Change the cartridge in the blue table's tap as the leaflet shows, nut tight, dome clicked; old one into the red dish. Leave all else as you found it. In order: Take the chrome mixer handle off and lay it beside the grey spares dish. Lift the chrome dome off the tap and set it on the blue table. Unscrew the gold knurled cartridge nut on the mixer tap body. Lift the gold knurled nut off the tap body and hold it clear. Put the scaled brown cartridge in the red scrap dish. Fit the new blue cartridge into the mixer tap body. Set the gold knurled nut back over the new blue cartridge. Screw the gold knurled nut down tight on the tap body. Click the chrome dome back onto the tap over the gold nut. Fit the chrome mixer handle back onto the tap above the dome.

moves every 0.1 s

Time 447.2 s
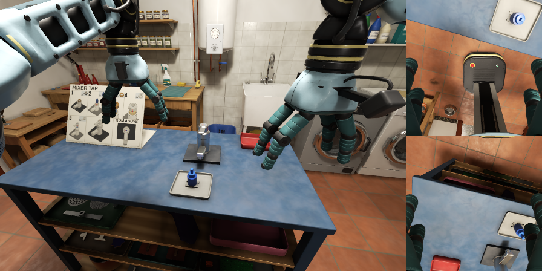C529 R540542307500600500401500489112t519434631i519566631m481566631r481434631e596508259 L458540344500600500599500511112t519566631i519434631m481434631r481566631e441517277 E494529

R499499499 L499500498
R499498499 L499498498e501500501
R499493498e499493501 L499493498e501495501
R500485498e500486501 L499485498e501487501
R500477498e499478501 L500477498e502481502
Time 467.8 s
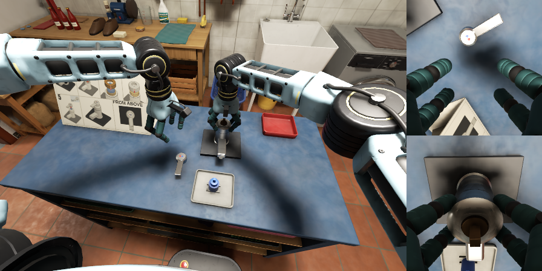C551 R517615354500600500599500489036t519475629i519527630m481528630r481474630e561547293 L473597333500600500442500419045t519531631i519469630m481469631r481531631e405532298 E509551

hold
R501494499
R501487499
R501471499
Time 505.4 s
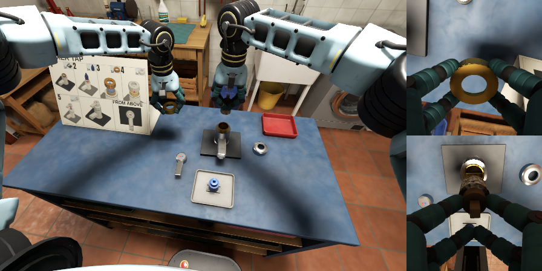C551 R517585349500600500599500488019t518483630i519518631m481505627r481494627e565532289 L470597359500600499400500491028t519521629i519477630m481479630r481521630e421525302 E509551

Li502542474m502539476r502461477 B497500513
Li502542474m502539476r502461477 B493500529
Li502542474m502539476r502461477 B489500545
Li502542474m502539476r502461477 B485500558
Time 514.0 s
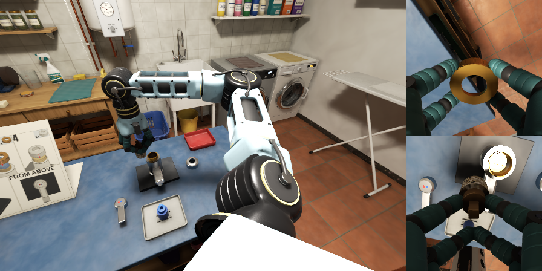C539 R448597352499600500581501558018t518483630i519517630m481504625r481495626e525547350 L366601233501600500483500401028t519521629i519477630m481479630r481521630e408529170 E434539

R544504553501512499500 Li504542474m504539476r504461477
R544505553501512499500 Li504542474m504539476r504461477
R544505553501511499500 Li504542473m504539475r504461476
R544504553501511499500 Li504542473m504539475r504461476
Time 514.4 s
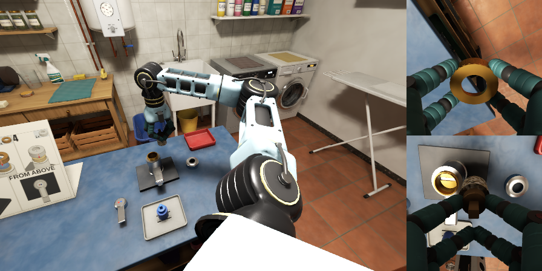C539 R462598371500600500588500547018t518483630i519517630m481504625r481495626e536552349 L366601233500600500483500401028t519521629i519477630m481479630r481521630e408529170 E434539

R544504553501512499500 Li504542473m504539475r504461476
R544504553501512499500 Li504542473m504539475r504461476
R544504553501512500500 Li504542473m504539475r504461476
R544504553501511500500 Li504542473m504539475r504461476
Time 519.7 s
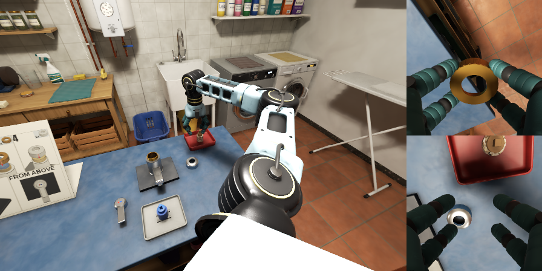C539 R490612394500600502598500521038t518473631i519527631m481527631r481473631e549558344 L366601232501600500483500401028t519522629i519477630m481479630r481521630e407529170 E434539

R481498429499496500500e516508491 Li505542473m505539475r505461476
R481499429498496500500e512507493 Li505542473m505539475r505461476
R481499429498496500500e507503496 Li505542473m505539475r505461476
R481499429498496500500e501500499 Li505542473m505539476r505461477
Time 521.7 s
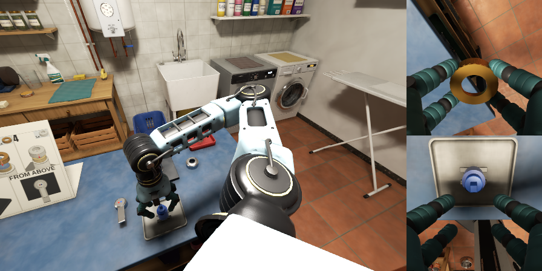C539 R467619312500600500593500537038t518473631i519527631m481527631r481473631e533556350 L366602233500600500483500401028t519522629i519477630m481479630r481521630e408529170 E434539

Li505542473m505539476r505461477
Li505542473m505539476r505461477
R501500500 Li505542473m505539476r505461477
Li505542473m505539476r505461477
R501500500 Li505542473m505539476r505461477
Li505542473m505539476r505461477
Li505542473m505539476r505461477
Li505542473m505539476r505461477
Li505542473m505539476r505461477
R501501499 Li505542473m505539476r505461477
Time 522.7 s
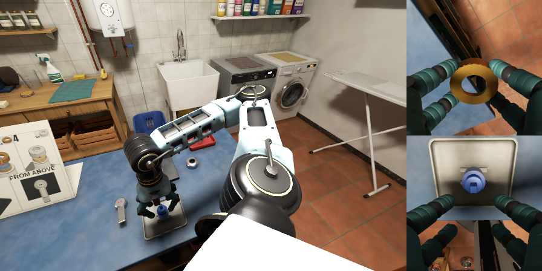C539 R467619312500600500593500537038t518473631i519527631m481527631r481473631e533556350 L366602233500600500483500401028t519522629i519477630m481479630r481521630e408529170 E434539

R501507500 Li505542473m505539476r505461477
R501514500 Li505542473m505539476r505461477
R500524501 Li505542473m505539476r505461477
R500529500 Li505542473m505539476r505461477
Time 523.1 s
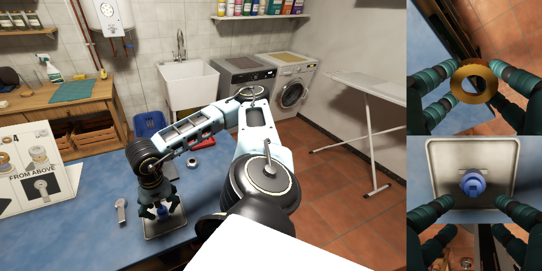C539 R467622312500600500593500537038t518473631i519527631m481527631r481473631e532556350 L366602233500600500483500401028t519522629i519477630m481479630r481521630e408529170 E434539

R500527500 Li505542473m505539476r505461477
R501521500t500509500i500492500m500492500r500508500 Li505542473m505539476r505461477
R501513500t500512500i500488500m500489500r500511500 Li505542473m505539476r505461477
R501507500t500513500i500488500m500488500r500511500 Li505542473m505539476r505461477
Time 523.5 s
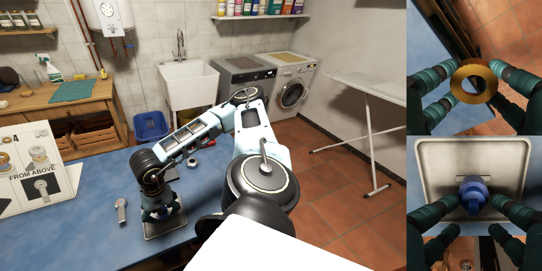C539 R467632313500600500593500537026t518480631i519522631m481522631r481478631e531558350 L366602233500600500483500401028t519522629i519477630m481479630r481521630e408529170 E434539

Rt500506500i500495500m500495500 Li505542473m505539476r505461477
Rt500500499i500500499m500495500r500504500 Li505542473m505539476r505461477
Rt500504498i500494498m500498499 Li505542473m505539476r505461477
Rt500516494i500476491m500481492r500518492 Li505542473m505539476r505461477
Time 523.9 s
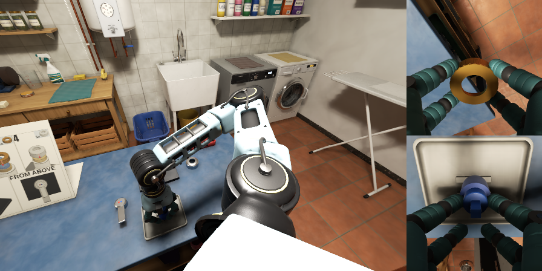C539 R466632313500600500593500537022t518482631i519520631m481515631r481485631e531558350 L366602233500600500483500401028t519522629i519477630m481479630r481521630e408529170 E434539

Rt500526487i500462479m500468480r500532480 Li505542473m505539476r505461477
Rt500532482i500455470m500464473r500536473 Li505542473m505539476r505461477
Rt500530483i500457471m500472479r500528479 Li505542473m505539476r505461477
Rt500528485i500459474m500474482r500526482 Li505542473m505539476r505461477
Rt500527486m500475483r500525483 Li505542473m505539476r505461477
Rt500526487i500460476m500476484r500524484 Li505542473m505539476r505461477
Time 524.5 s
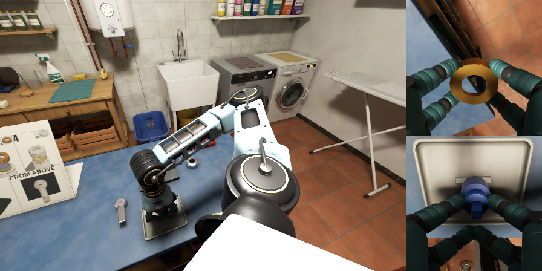C539 R467632313500600500593500537018t518485630i519519631m481505626r481495627e531558350 L366602233500600500483500401028t519522629i519477630m481479630r481521630e408529170 E434539

R501494499 Li505542473m505539476r505461477
R501486499i500461476m500477484 Li505542473m505539476r505461477
R500469499 Li505542473m505539476r505461477
R500452499t500525487i500461477m500477485r500523485 Li505542473m505539476r505461477
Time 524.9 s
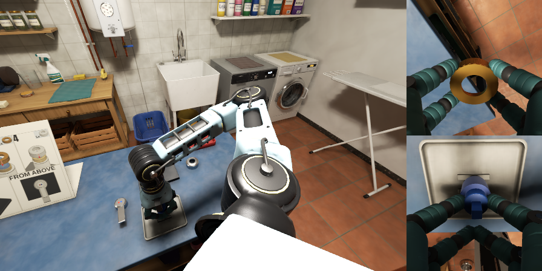C539 R467626313500600500593500536018t518485630i519519631m481505626r481495627e532557350 L366602233500600500483500401028t519522629i519477630m481479630r481521630e408529170 E434539

R500439498 Li505542473m505539476r505461477
R501434498 Li505542473m505539476r505461477
R501442498 Li505542473m505539476r505461477
R501456499 Li505542473m505539476r505461477
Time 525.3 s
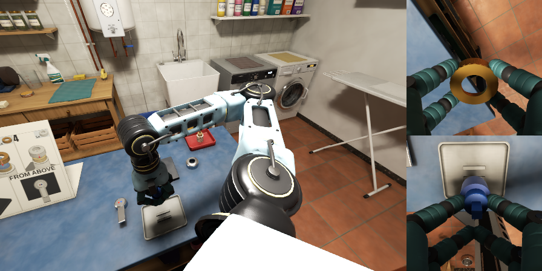C539 R467608313499600500593500536018t518485630i519519631m481505627r481495627e534554349 L366602233501600500483500401028t519522629i519477630m481479630r481521630e408529170 E434539

R501473499 Li505542473m505539476r505461477
R501486499 Li505542473m505539476r505461477
Li505542473m505539476r505461477
Li505542473m505539476r505461477
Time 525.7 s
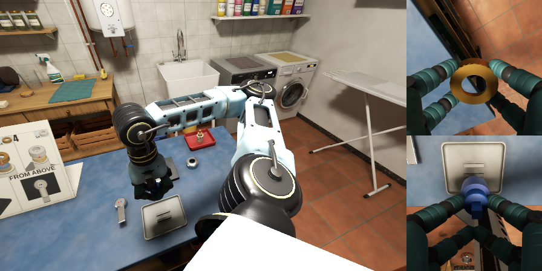C539 R467601313500600500593500537018t518485630i519519631m481505627r481495627e533553349 L366602233500600500483500401028t519522629i519477630m481479630r481521630e408529170 E434539

Li505542473m505539476r505461477
Li505542473m505539476r505461477
Li505542473m505539476r505461477 B500500498
Li505542473m505539476r505461477 B501500489
Li505542473m505539476r505461477 B502500473
Li505542473m505539476r505461477 B503501456
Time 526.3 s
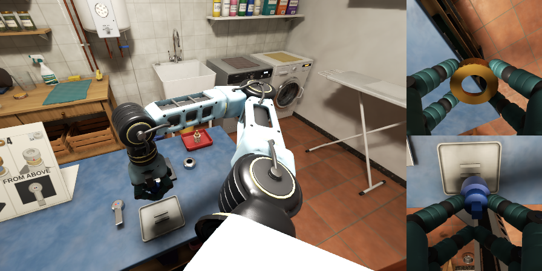C539 R467601313500600500593500537018t518485630i519519631m481505627r481495627e533553350 L366602233500600500483500401028t519522629i519477630m481479630r481521630e408529171 E434539

Li505542473m505539476r505461477 B504501443
Li505542473m505539476r505461477 B506500435
Li505542473m505539476r505461477 B506500430
Li505542473m505539476r505461477 B505501430
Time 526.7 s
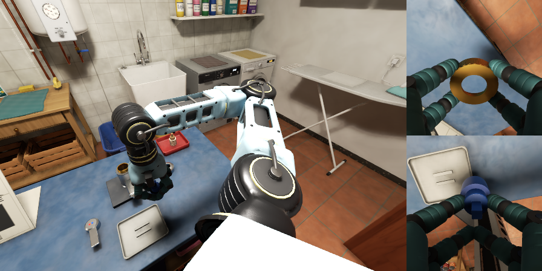C539 R467601313500600500593500537018t518485630i519519631m481505627r481495627e533553350 L366602233501600500483500401028t519522629i519477630m481479630r481521630e408529170 E434539

Li505542473m505539476r505461477 B505501436
Li505542473m505539476r505461477 B504500447
Li505542473m505539476r505461477 B503500460
Li505542473m505539476r505461477 B502500477
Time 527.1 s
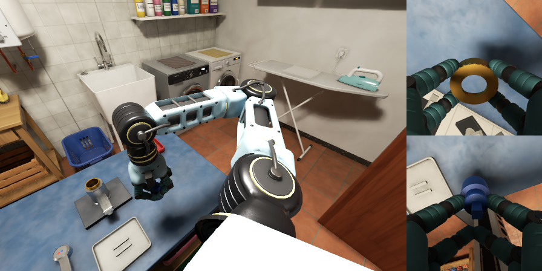C539 R467601313500600500593500537018t518485630i519519631m481505627r481495627e533553349 L366602233500600499483500401028t519522629i519477630m481479630r481521630e408529170 E434539

Li505542473m505539476r505461477
Li505542473m505539476r505461477
R500499498 Li505542473m505539476r505461477
Li505542473m505539476r505461477
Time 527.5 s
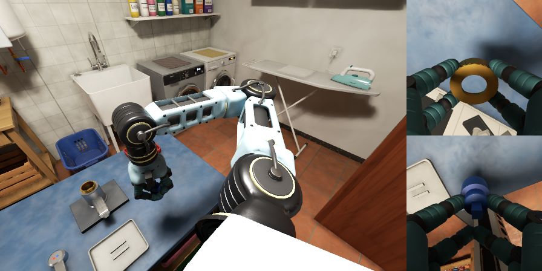C539 R467601313500600500593500537018t518485630i519519631m481505627r481495627e533553350 L366602233501600500483500401028t519522629i519477630m481479630r481521630e408529170 E434539

Li505542473m505539476r505461477
Li505542473m505539476r505461477
Rt500524488i500461476 Li505542473m505539476r505461477
Li505542473m505539476r505461477
Li505542473m505539476r505461477
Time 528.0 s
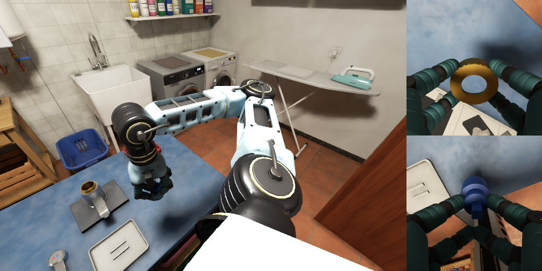C539 R467601313500600500593500537018t518485630i519519631m481505627r481495627e533553350 L366602233500600500483500401028t519522629i519477630m481479630r481521630e408529170 E434539

Li505542473m505539476r505461477
Li505542473m505539476r505461477
Li505542473m505539476r505461477
Li505542473m505539476r505461477
Li505542473m505539476r505461477 B502500492
Li505542473m505539476r505461477 B505500478
Li505542473m505539476r505461477 B509499461
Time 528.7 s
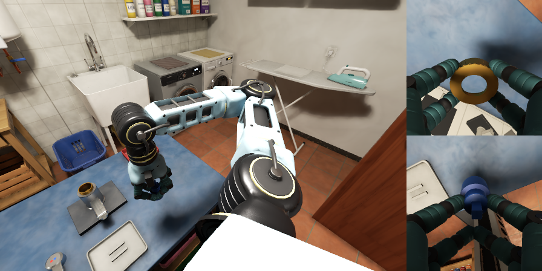C539 R466601313500600500593500537018t518485630i519519631m481505627r481495627e534553350 L366602233500600500483500401028t519522629i519477630m481479630r481521630e406529172 E434539

Li505542473m505539476r505461477 B513499447
Li505542473m505539476r505461477 B516499437
Li505542473m505539476r505461477 B517498431
Li505542473m505539476r505461477 B517498430
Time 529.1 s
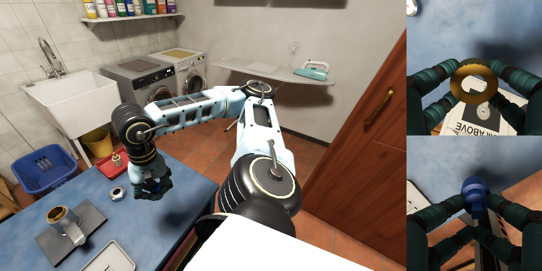C539 R467601313500600500593500537018t518485630i519519631m481505627r481495627e533553350 L366602233501600500483500401028t519522629i519477630m481479630r481521630e408530171 E434539

Li505542473m505539476r505461477 B516498433
Li505542473m505539476r505461477 B514499441
Li505542473m505539476r505461477 B511499454
Li505542473m505539476r505461477 B507500470
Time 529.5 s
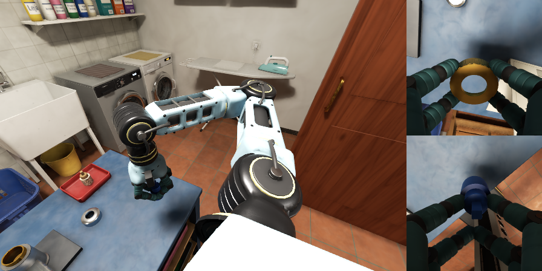C539 R467601313500600500593500536018t518485630i519519631m481505627r481495627e534553349 L366602232500600499483499401028t519522629i519477630m481479630r481521630e408529170 E434539

Li505542473m505539476r505461477
Li505542473m505539476r505461477
Li505542473m505539476r505461477
Li505542473m505539476r505461477
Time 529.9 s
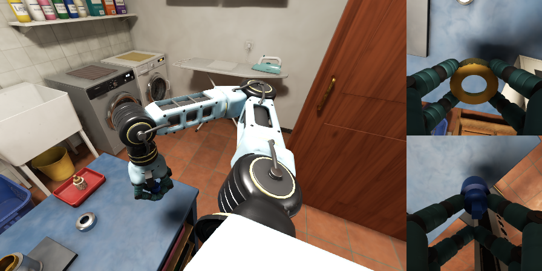C539 R467601313500600500593500537018t518485630i519519631m481505627r481495627e533553350 L366602233500600500483500401028t519522629i519477630m481479630r481521630e408529170 E434539

Li505542473m505539476r505461477
Li505542473m505539476r505461477
Li505542473m505539476r505461477
Li505542473m505539476r505461477
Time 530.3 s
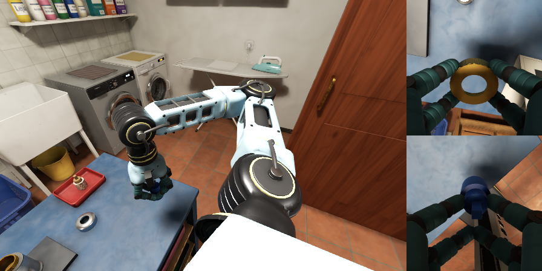C539 R467601313500600500593500537018t518485630i519519631m481505627r481495627e533553349 L366602233501600500483500401028t519522629i519477630m481479630r481521630e408529170 E434539

Li505542473m505539476r505461477
Li505542473m505539476r505461477
Li505542473m505539476r505461477
Li505542473m505539476r505461477
Li505542473m505539476r505461477
Rt500524489i500460475 Li505542473m505539476r505461477 E507501
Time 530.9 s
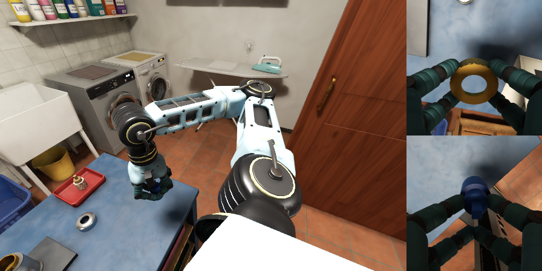C539 R467601313500600500593500537018t518485630i519519631m481505627r481495627e533553349 L366602233500600500483500401028t519522629i519477630m481479630r481521630e408529170 E434539

Li505542473m505539476r505461477 E527504
Li505542473m505539476r505461477 E557509
Li505542473m505539476r505461477 E590514
Li505542473m505539476r505461477 E620519
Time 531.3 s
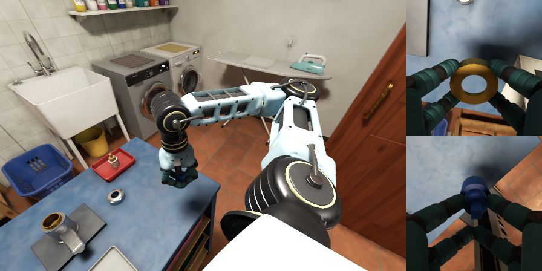C541 R489600318500600500599500513018t518485631i519518631m481505627r481495627e562552338 L372601265500600500459500409028t519522629i519477630m481479630r481521630e397528195 E448541

Rm500478485 Li505542473m505539476r505461477 E642522
Rm500479485r500522485 Li505542473m505539476r505461477 E654524
Rr500521485 Li505542473m505539476r505461477 E656525
Rm500480485r500520485 Li505542473m505539476r505461477 E646523
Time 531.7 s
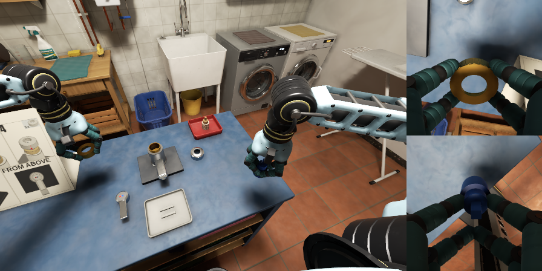C546 R538598311500600500591500458018t518485631i519518631m481505626r481495627e611550288 L411599328500600499417500444028t519522629i519477630m481479630r481521630e395527255 E480546

Li505542473m505539476r505461477 E626520
Rm500481485r500519485 Li505542473m505539476r505461477 E596515
Rm500482486 Li505542473m505539476r505461477 E560510
Rm500483486r500518486 Li505542473m505539476r505461477
